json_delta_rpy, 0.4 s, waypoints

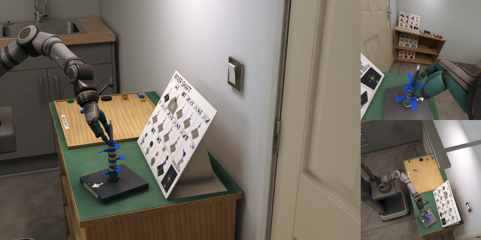R 440 -460 167, 45 -22 -87, -45 -89 0, 16, tips 13 18 105, 13 57 106, 5 37 57. Base. Camera 212 -1771 760, 30 87 -38, 94 -33 0

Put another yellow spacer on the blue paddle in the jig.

{"arm": {"position": {"x": -25.2, "y": 60.1, "z": 19.5}, "rotation": {"roll": -0.1, "pitch": -0.2, "yaw": 1.3}, "grip": 0.39, "thumb": {"thumb_x": 0.0, "thumb_y": -9.7, "thumb_z": -1.0}, "index": {"index_x": 0.0, "index_y": 12.3, "index_z": -1.0}, "middle": {"middle_x": 0.0, "middle_y": -0.6, "middle_z": 5.1}}, "base": {"forward": 0.1, "left": 0.1, "turn_left": 0.0}}
